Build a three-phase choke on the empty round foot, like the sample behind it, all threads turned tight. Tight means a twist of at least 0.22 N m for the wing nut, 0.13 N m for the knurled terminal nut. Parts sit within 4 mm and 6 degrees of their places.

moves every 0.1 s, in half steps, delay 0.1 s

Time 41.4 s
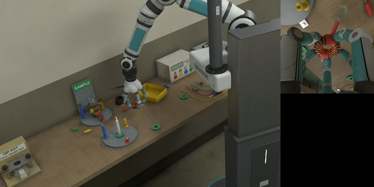C531 R457744628500600500564500577052t500466646i532490646m520528646r480527646l468490646e516598614

R484466472500436500500
R482468473500436500500
R482470473500434500500
R484472472500434500500r508487494l516503494
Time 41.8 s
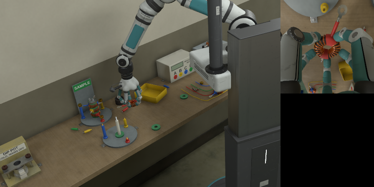C531 R454738623500600500526500597052t500466646i532490646m520528646r480527646l468490646e517596611

R481472472500434500500
R483474470500434500500
R482476469500434500500
R480476470500436500500
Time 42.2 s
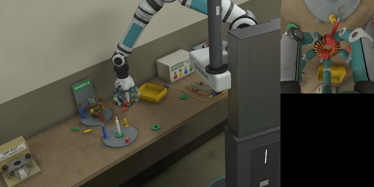C531 R449732616500600500470500596052t500466647i532490646m520528646r480527646l468490646e517594606

R479478468500436500500
R481480467500434500500
R480482465500434500500
R477482465500434500500
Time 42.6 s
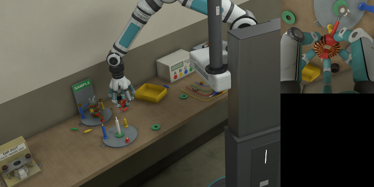C531 R444729610500600500433500574052t500466647i532490646m520528646r480527646l468490646e517594604

R475484462500434500500
R474490457500434500500
R473498455500434500500
R474508460500440500500
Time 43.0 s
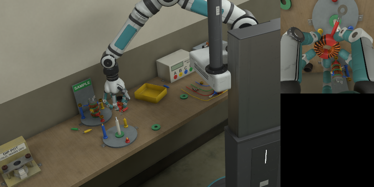C531 R438727601500600500406500533052t500466647i532490646m520528646r480527646l468490646e516596599

R480522470500448500500
R489522483500464500500
R498510494498484501500
R502498499
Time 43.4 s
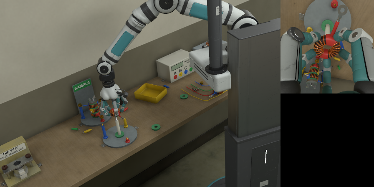C531 R434732596500600500400500500052t500466647i532490646m520528646r480527646l468490646e512602596

hold
hold
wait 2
R503498501
hold
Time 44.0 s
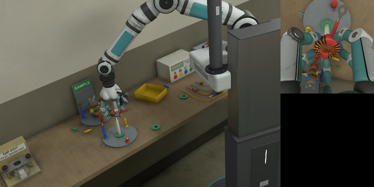C531 R434731596500600500400500500052t500466647i532490646m520528646r480527646l468490646e512601596

hold
R503496501
hold
R503498501
R503512501
R502526499502498499500
R502536499
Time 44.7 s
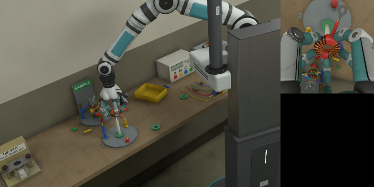C531 R434733596500600500400500500052t500466647i532490646m520528646r480527646l468490646e512602596

R502538499
R503538501m492486494l516502495
R503536501
R503546501
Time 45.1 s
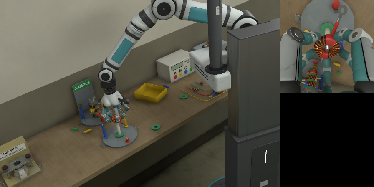C531 R434743596501600500400501500052t500466647i532490646m520528646r480527646l468490647e508610596

R503558501
R503562501
R502554499
R502540499
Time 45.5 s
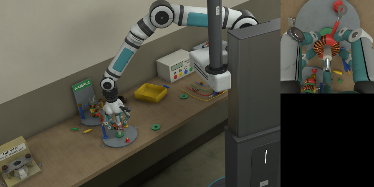C531 R434756596501600500400501500052t500466647i532489646m520527646r480526646l468490647e505620596

R502524499
R503516501499500503500
R504514499
Ri485504494m492487494r509489494l516503494
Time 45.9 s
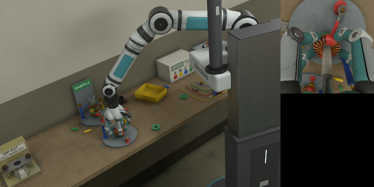C531 R434762596500600500400500500052t500466647i532489646m520527646r480526646l468490647e504624596

R502498499
hold
hold
Rt500506498i492502498m496494498r504494498l508502498
Rt500501500i499500500m499500500r500499500l501500500
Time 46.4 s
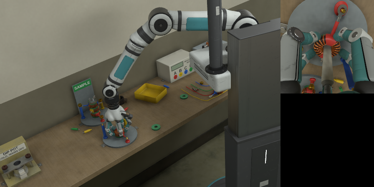C531 R434763596500600500400500500052t500466647i532489646m520527646r480526646l468490647e504624596

Rt500499500i501500500m500501500r500501500l499500500
R503492501
R503478501t500499499i501500499m501500499r500500499l500500499
R502460499m501500500r499501500l499499500
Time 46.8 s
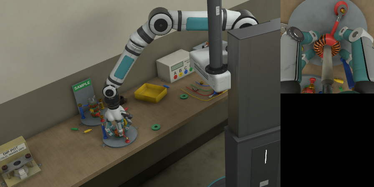C531 R435762596500600500400500500056t500464647i534489647m521529646r479528646l466489647e505623596

R502432499t500497500i503499500m502502500r498502500l497499500
R503410501r498503500l496498500
R507400503
R517404508r499502500
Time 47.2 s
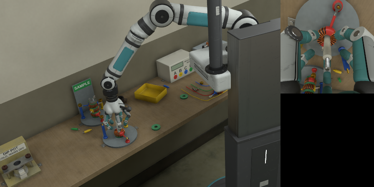C531 R434746596499600500400499500060t500461647i536488646m523530646r478530646l463488647e509609596

R544420524i501500500
R574442540
R597460553l501500499
R609472560
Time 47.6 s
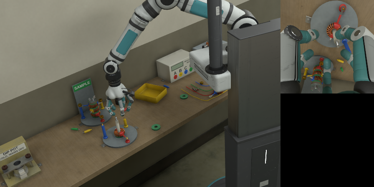C531 R443732601499600500400499500062t500461647i537488646m523531646r477531646l462488647e515596599

R613482562501498497500
R613488562
R614492564
R615496563
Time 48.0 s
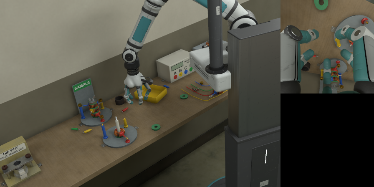C531 R470728616500600500400500499062t500461647i537488646m523531646r477531646l463488646e529580608

R615498563
R613500562500498500500
R613502562
R615502563
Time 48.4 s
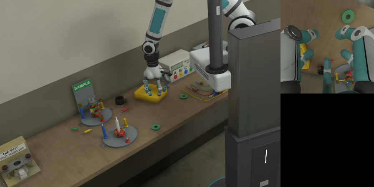C531 R491728628499600500400499498062t500461647i537488646m523531646r477531646l463488646e537574614

R615504563
R614506564
R613508562502498499500
R613508562
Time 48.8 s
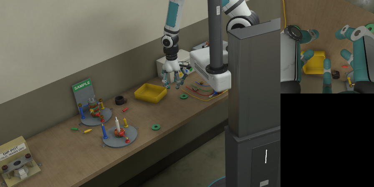C531 R516729642499600499400499498062t500461647i537488646m523531646r477531646l463488646e547571624

R614508564
R614510564
R614510564
R615512563502498499500
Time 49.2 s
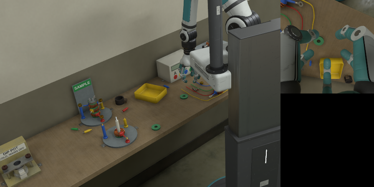C531 R540731656499600500400499497062t500461647i537488646m523531646r477531646l463488646e558570636

R615514563
R614514564
R615514566
R615516566
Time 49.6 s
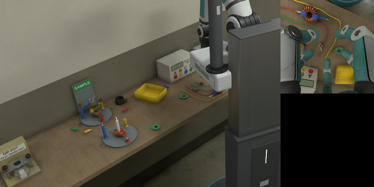C531 R564734670499600500400499496062t500461647i537488646m523531646r477531646l463488646e573572648

R615516566501498497500
R614518564
R614520564
R615520566
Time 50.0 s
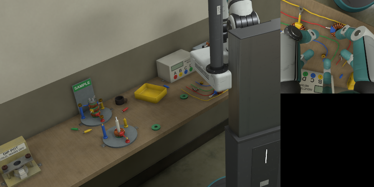C531 R591738686499600500400499495062t500461647i537488646m523531646r477531646l463488646e594579658

R615520566
R614522564502498499500
R611526564
R610528562
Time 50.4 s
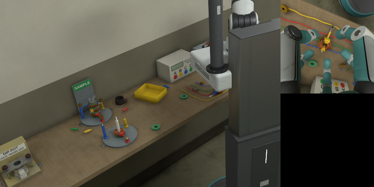C531 R613742698499600500400499494062t500461647i537488646m523531646r477531646l463488646e606584662

R602530557
R589532549
R565532537
R539528522
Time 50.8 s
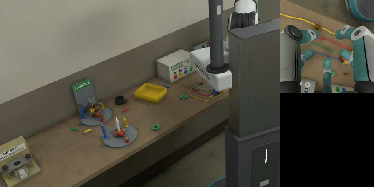C531 R634749710499600500400499494062t500461647i537488646m523531646r477531646l463488646e618596667

R518514510
hold
R498498497
hold
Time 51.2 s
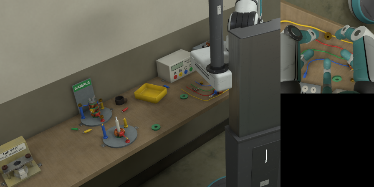C531 R640753714500600500400500494062t500461647i537488646m523531646r477531646l463488646e622601669

hold
hold
hold
R496498498
hold
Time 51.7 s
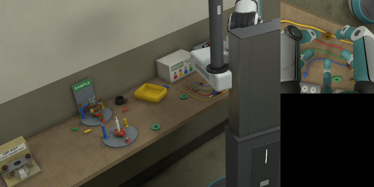C531 R640753714500600500400500494062t500461647i537488646m523531646r477531646l463488646e621601669

hold
hold
R501508497t500504499i497501500m498498500r501498500l502501500
R501522497t500508499i494502500m496495500r504495500l505502500
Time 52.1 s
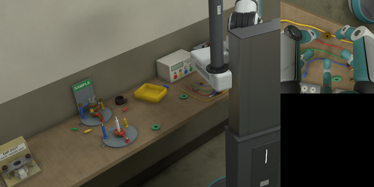C531 R639753714500600500400500494062t500461647i537488646m523531646r477531646l463488646e621601669

R499540498t500511500i491503500m494493500r505493501l508503501
R499550498t500511500i489504500m493491500r507491500l510503500
R499550498t500507500i490504500m494492500r507491500l511504500
R499540498t500504500i495502500m497496500r503496500l505502500
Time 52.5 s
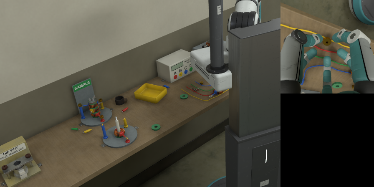C531 R639764713500600500400500494038t500474646i526492647m516522647r484522647l474491646e623610672

R499526498t500503500i496501500m498497500r503496500l504502500
R499516498t500501499i498500499m499499499r501499499l501500499
Rt500501499m499498499r501499499
Rt500499500m500499500l501500500
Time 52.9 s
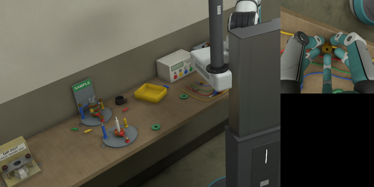C531 R639769714500600500400500494031t500476646i522493646m514519646r486519646l477492646e623613674

Rt500500501i499501500m500499500r501499500
hold
Ri500500501m499500501r500500501
Rt500503500i497501500m497497500r501498500l503501500
Rt500505500i496501500m497497500r502497500l504501500
Rt500505500i495501500m497496500r503496500l504501500
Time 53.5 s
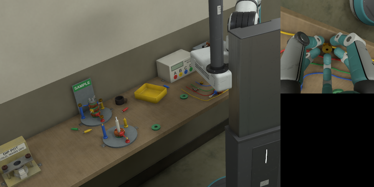C531 R639769714500600500400500494030t500477647i521493647m513518647r487519646l478493646e623613674

Rt500505500i496501500m497496500l504502500
Rt500505500i496501500m497496500r503496500l504502500
Rt500505500i495502500m497496500r503496500l505502500
Rt500500499i499500500m500500499r500500499l505501500
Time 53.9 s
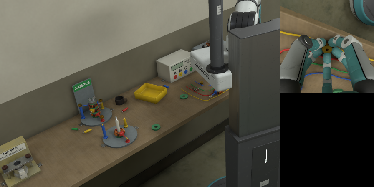C531 R639768714500600500400500494019t500483647i516495647m510514647r489515647l483495647e623613674

Rt500504498i496501498m497496497r503496497l504501498
Rt500507496i492503495m494492495r505492495l508502495
Rr505493496l507502495
R499484498t500506497
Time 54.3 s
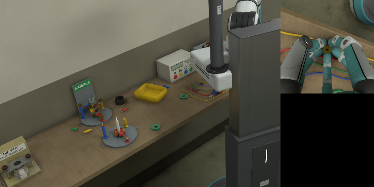C531 R639769714500600500400500494018t500484647i516495647m510514647r490514646l484495647e623613674

R495468496500498500500i493502496m495493496
R478450488500494500500
R453440476500486500500
R423442459500478500500
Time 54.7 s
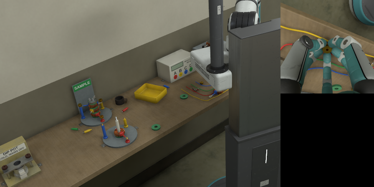C531 R636761712500600500400500491018t500484647i515495646m510514647r490514646l484495646e619604671

R400452446500470500500
R388462439500464500500
R386468439500460500500
R386474436498458501500
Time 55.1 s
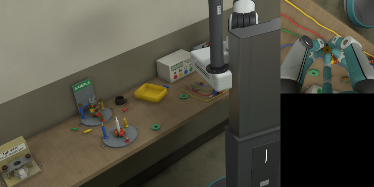C531 R618752702500600501404500471018t500484647i515495646m510514647r490514646l484495646e609594668

R386478436498458501500
R388482435498456501500
R387484433500452500500
R388486432501450502500
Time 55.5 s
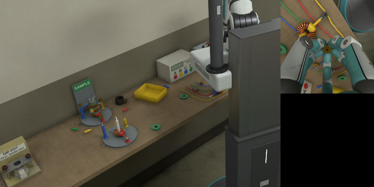C531 R593747689500600500419500442018t500484647i515495646m510514647r490514646l484495646e592586665

R387488430499450503500
R389490429498448501500i492501496r506495496l506503496
R390490431500446500500
R389490429500446500500
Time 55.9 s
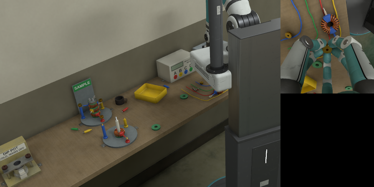C531 R565745672500600500451500413018t500484647i515495646m510513647r490514646l484495646e568581656

R391492428500446500500
R390494426500446500500r504494497l506502497
R391496425500444500500
R393498424500444500500
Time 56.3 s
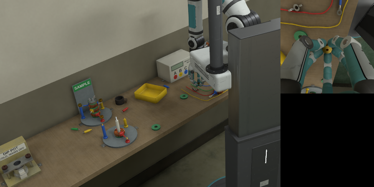C531 R541743656501600500490500401018t500484647i515494646m510513647r490515646l484496646e549580643

R395498423499446503500i493503496m494493495l507501497
R394500422499446503500
R394500422498446501500
R392500420498446501500
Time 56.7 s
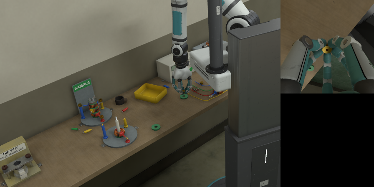C531 R519743639500600501531501405018t500484647i515495646m510513647r490514646l484495646e535581627

R392500420498446501500
R394502419498448501500
R394502419498450501500
R394504419498452501500
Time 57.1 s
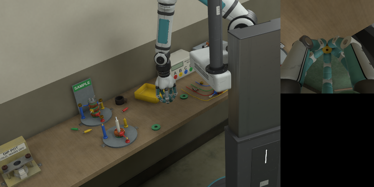C531 R496744622501600500565500424018t500484647i515495646m510513647r490514646l484495646e525585612

R395506420499452503500
R399508418499454503500
R400508417498456501500
R400510417498460501500
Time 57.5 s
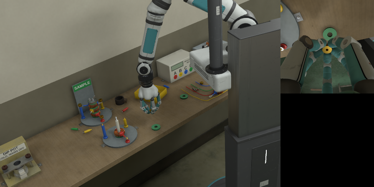C531 R476745606500600501585500448018t500484647i515495646m510513647r490514646l484495646e520590602

R401512419498462501500
R407516424500466500500
R419520431501472502500
R443524449499480503500m494494496r504493496
